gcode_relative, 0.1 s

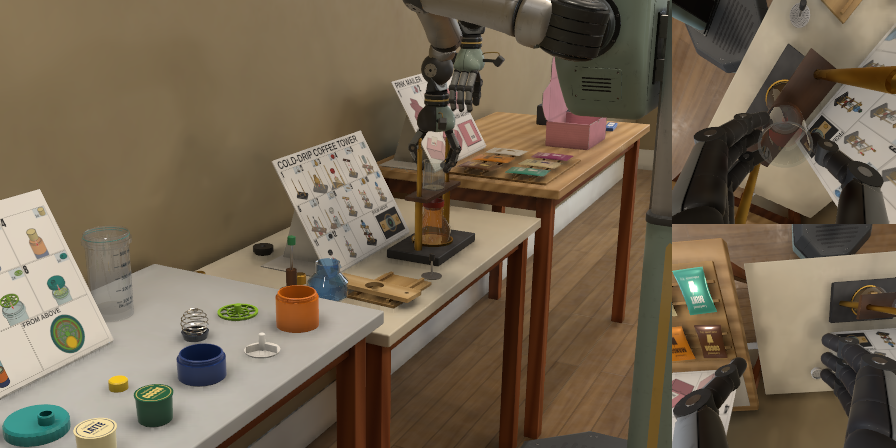R 516 -374 330, 0 0 -100, 0 100 0, 86, tips 0 -53 145, 23 51 147, 0 51 147, -23 51 147. L 486 -88 221, 0 1 -100, 87 49 0, 50, tips 0 36 145, 23 -25 146, 0 -32 147, -23 -23 145. Base. Camera -408 1949 732, 48 -83 -29, -87 -50 -1

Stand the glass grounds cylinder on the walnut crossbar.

T1 G91 G1 X0.0 Y0.0 Z0.0 A0.0 B0.0 C0.0 S86.6
T2 G91 G1 X0.0 Y0.0 Z0.0 A0.0 B0.0 C0.0 S35.2
T2 M100 (thumb) 0.0 4.4 1.9
T2 M100 (index) 0.0 -7.2 2.3
T2 M100 (middle) 0.0 -5.4 2.2
T2 M100 (ring) 0.0 -8.3 2.9
